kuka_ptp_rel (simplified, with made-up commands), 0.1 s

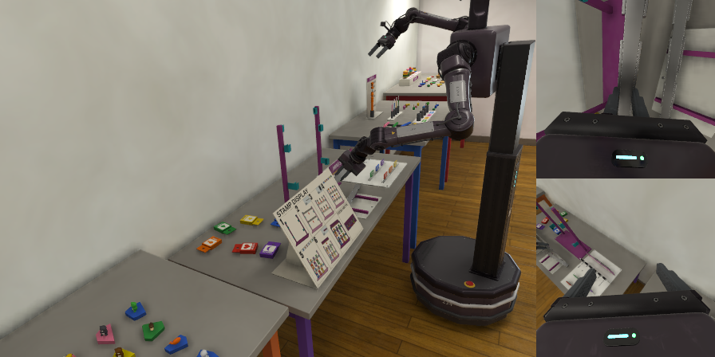R joints 116 60 -94 89 -59 23 83, 628 -222 582, 51 54 -66, 75 -66 4, 110. L joints -28 39 27 93 -40 -21 -42, 436 518 137, 64 4 -77, -76 -10 -64, 21. Torso joints 847. Base. Camera -366 1824 800, 64 -66 -39, -75 -65 -11

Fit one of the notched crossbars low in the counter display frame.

L: PTP_REL {A1 1.30, A2 -1.04, A3 -0.93, A4 -1.19, A5 3.32, A6 2.85, A7 -2.72}
L: GRIP(0.1)
